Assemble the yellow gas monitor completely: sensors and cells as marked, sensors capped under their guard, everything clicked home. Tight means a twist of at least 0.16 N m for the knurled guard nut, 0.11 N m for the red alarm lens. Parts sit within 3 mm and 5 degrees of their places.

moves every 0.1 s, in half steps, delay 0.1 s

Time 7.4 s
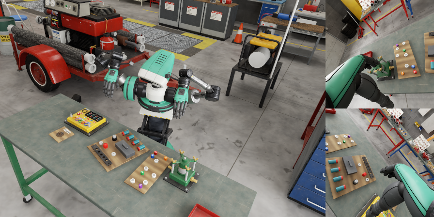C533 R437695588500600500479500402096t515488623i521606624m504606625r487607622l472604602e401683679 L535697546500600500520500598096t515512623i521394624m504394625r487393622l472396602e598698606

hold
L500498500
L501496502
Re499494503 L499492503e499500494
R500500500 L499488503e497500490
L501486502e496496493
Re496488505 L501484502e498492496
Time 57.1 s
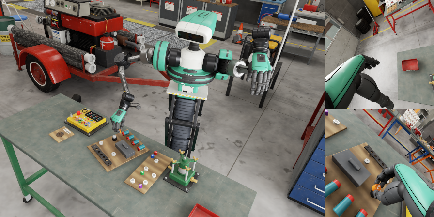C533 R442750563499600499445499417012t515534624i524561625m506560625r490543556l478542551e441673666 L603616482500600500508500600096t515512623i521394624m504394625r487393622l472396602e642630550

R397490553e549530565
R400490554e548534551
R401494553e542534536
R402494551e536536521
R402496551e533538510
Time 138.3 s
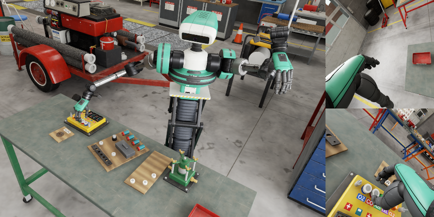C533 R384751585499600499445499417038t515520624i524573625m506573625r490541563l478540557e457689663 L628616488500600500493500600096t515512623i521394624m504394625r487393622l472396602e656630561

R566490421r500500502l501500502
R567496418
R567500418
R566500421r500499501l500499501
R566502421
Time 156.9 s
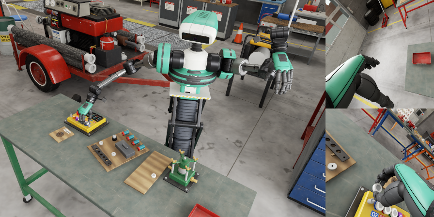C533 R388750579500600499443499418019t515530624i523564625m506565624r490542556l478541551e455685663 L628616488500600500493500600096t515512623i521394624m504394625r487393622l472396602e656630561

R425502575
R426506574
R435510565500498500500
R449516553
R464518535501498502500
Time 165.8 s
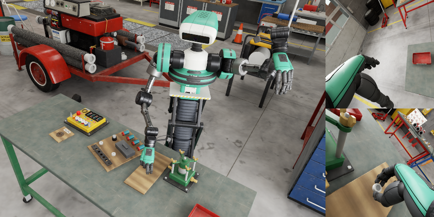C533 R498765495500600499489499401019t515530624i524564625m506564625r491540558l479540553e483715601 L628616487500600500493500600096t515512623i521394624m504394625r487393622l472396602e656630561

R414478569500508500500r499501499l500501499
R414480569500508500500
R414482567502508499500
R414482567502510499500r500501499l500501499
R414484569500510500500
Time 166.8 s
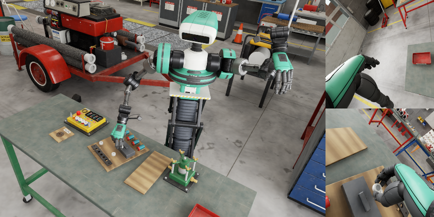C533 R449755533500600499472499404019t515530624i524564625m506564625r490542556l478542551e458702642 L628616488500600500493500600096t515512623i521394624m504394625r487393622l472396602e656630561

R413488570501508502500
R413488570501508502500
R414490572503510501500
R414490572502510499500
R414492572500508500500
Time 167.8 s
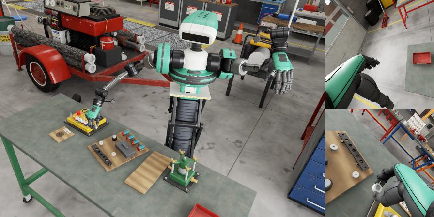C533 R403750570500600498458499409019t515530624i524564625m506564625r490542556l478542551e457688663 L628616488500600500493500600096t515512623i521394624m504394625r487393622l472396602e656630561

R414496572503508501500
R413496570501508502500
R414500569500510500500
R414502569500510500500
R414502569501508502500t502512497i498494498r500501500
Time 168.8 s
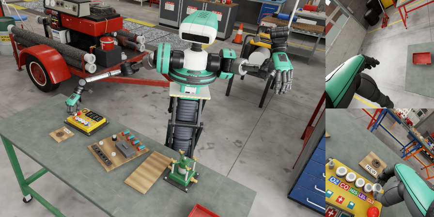C533 R362753602501600498445499416019t516530624i523564625m506564625r490543556l478542551e449686653 L628616488500600500493500600096t515512623i521394624m504394625r487393622l472396602e656630561

R490514510
hold
hold
hold
R501506497
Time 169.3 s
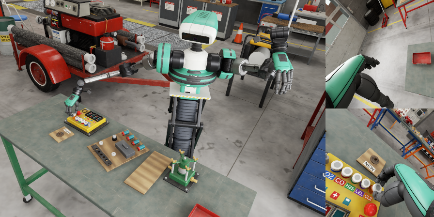C533 R360755604500600499445499416019t516530624i523564625m506564625r490543556l478542551e449687651 L628616488500600500493500600096t515512623i521394624m504394625r487393622l472396602e656630561

R502512495
R501512497
R502510499
R502510499
R500510500
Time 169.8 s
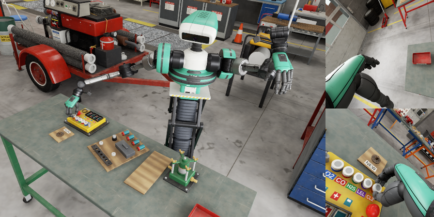C533 R361758603500600499445499416019t516530624i523564625m506564625r490543556l478542551e449688649 L628616488500600500493500600096t515512623i521394624m504394625r487393622l472396602e656630561

R500508500
R500506500
R500504500t500511497m500495498
hold
hold
hold
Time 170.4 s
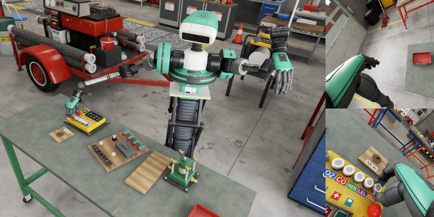C533 R361759603500600499445499416019t515530624i523564625m506564624r490543556l478542551e449688648 L628616488500600500493500600096t515512623i521394624m504394625r487393622l472396602e656630561

Rt500506498i500497499m500497499
R500498500t501500500i500500501m500499500
Rt500499500i500501500m500501500
Rt500499500i500502500m500502500
Rt500498500i500502500m500503500
R500498500t500498500i500503500m500503500
Rt500494500i500505500m500505500r500499502l500499503
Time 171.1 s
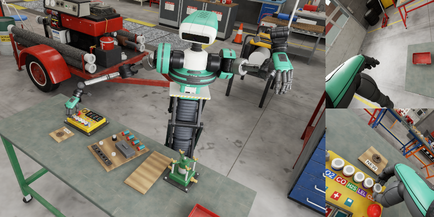C533 R361759603500600499445499416023t516528624i524566625m506566625r490543556l478542551e449688648 L628616488500600500493500600096t515512623i521394624m504394625r487393622l472396602e656630561

R500494500r500498506
R500484500r500499505l501498506
R500472500i500502500m500502500r500499503e500484521
R501452502r500500502l500500503
R500440500r500500502l500500502
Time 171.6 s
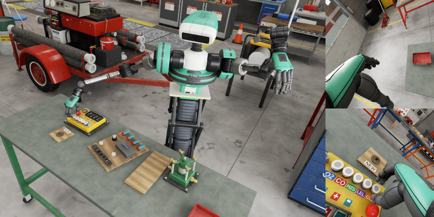C533 R361754603500600499445499416034t515522624i524571625m506571625r490541562l479539557e449685652 L628616488500600500493500600096t515512623i521394624m504394625r487393622l472396602e656630561

R500458500r500500502l500500502
R500484500r500500502
Rr500500502
Rl500500501
hold
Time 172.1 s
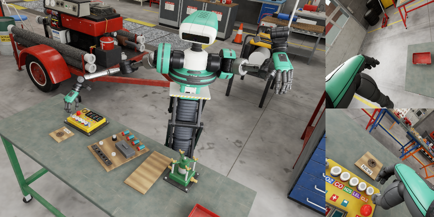C533 R361747603500600499445499416035t515522624i524572625m506572625r490541565l479539559e449684655 L628616488500600500493500600096t515512623i521394624m504394625r487393622l472396602e656630561

Rr500499501 B496497501
B490493502
B482487503
B475483504
B470478506
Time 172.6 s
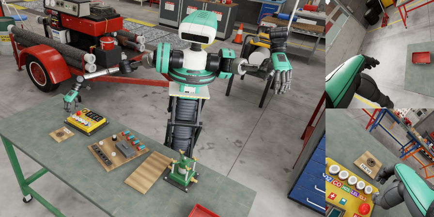C533 R358747606500600499446499416035t515522624i524572625m506572625r490540566l478539559e444684661 L626617492499600501492499600096t515512623i521394624m504394625r487393622l472396602e652630569

B466476507
B464474507
B463474507
B465474506
B468477506
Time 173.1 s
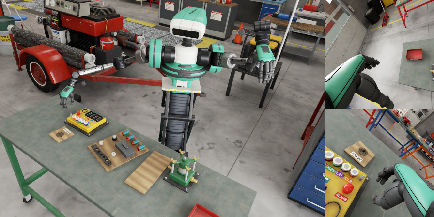C533 R347747620500600499448499415035t515522624i524572625m506572625r490540566l478539559e433684674 L617616513500600500490500600096t515512623i521394624m504394625r487393622l472396602e643630586

B472480505
B477484505
B484488503
B491494502
hold
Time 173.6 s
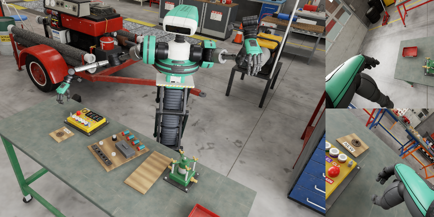C533 R337748631500600498449499414035t515522624i524572625m506572625r490540566l478539559e422684686 L609615529500600500488500599096t515512623i521394624m504394625r487393622l472396602e634630603

hold
hold
hold
hold
hold
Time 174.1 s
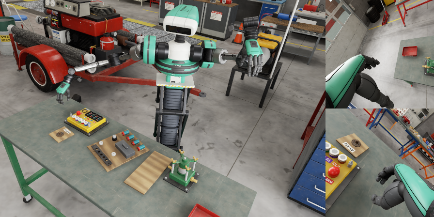C533 R338747630500600499449499414035t515522624i524572625m506572625r490540566l478539559e423684686 L610616528499600500488499599096t515512623i521394624m504394625r487393622l472396602e634630603

hold
hold
hold
hold
R511500494500496500500t500498500i500501500m500501500
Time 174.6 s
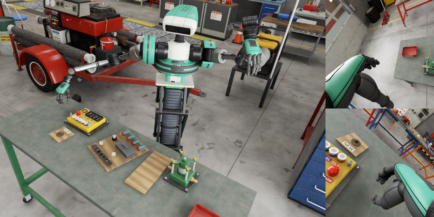C533 R337747630500600499449499414035t515522624i524572625m506572625r490540566l478539559e423684686 L610616528500600500488500599096t515512623i521394624m504394625r487393622l472396602e634630603

R525502487500494500500t500501500
R543504479500488500500t499500500i500499500m500500501
R559504470500484500500i500499500
R575504462500480500500
R585506456500476500500
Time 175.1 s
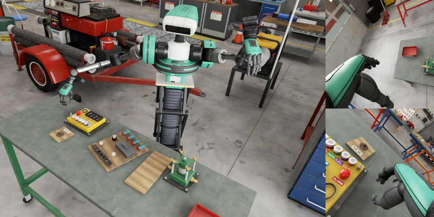C533 R348748625500600499458499409035t515522624i524572625m506572626r490540566l478539559e427686692 L609616528500600500488500599096t515512623i521394624m504394625r487393622l472396602e634630603

R590506452500474500500
R592508451499474498500e516504521
R592508451499474498500e511500517
R591508453499474498500
R590506452499474498500
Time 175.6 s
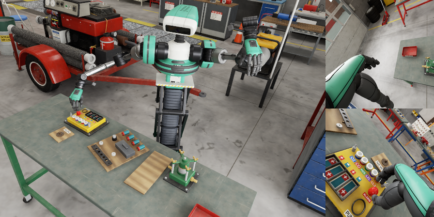C533 R370750614500600499478499402035t515522624i524572625m506572626r490540566l478539559e431687697 L610616528500600500488500599096t515512623i521394624m504394625r487393622l472396602e634630603

R591508453500474500500t500499500i500502500m500501499
R592508452500474500500
R592508452499474498500m500501500
R590508452499474498500e493500490
R590508452500474500500
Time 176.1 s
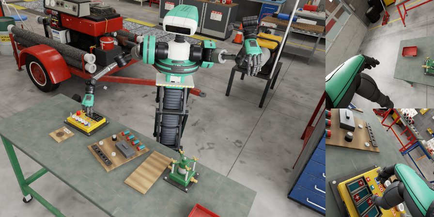C533 R395752602500600499502499400037t515521624i524573625m506573625r490540566l478539559e433689698 L610616528500600500488500599096t515512623i521394624m504394625r487393622l472396602e634630603

R590510452500476500500
R592508451499476498500
R592510452499474498500
R592510452500474500500
R591510453500474500500
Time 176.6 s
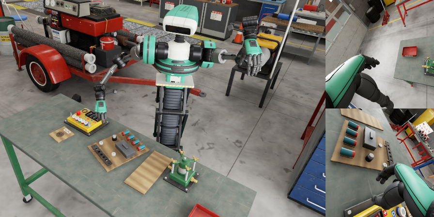C533 R422755588499600499528500404038t515521624i524574625m506573625r490540566l478539559e429690690 L610616528500600500488500599096t515512623i521394624m504394625r487393622l472396602e634630603

R590510452499474498500
R590510452499474498500
R592512452499474498500
R592512452500476500500
R589514454500476500500
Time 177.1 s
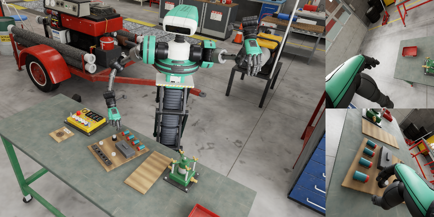C533 R446759575499600500550500413038t515521624i524574625m506573625r490540566l478539559e426694676 L610616528500600500488500599096t515512623i521394624m504394625r487393622l472396602e634630603

R580514459499478498500
R568514466499482498500
R548514474499486498500
R528514485499492498500
R513508495
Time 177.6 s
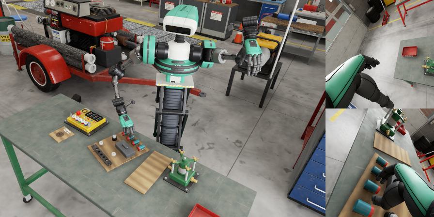C533 R463762567499600500563501422038t515521624i524574625m506573625r490540566l478539559e428700665 L610616528500600500488500599096t515512623i521394624m504394625r487393622l472396602e634630603

R504502500
hold
hold
R498506501500498500500
R498514501
R497522499
